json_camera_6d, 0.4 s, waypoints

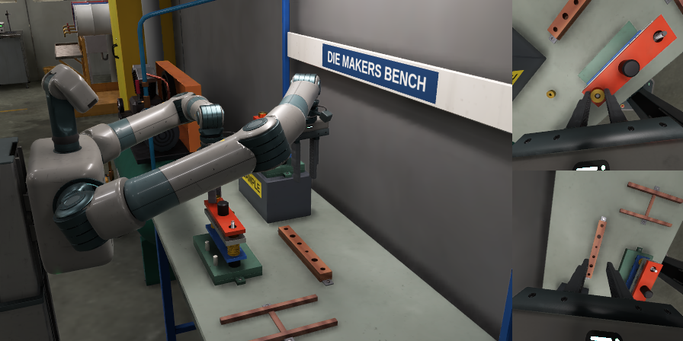R 141 15 1481, 3 93 36, -89 18 -41, 43. L -129 81 1610, 2 93 36, -28 35 -89, 33. Base. Camera 832, -2 -93 -36
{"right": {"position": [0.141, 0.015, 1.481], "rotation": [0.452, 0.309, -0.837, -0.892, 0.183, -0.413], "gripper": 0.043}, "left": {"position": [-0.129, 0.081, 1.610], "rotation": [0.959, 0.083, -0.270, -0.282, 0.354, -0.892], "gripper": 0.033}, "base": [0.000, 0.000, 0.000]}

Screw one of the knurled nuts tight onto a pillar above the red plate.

{"right": {"position": [0.140, 0.015, 1.481], "rotation": [0.451, 0.308, -0.838, -0.892, 0.183, -0.413], "gripper": 0.043}, "left": {"position": [-0.130, 0.080, 1.610], "rotation": [0.500, 0.304, -0.811, -0.866, 0.200, -0.459], "gripper": 0.000}, "base": [0.000, 0.000, 0.000]}
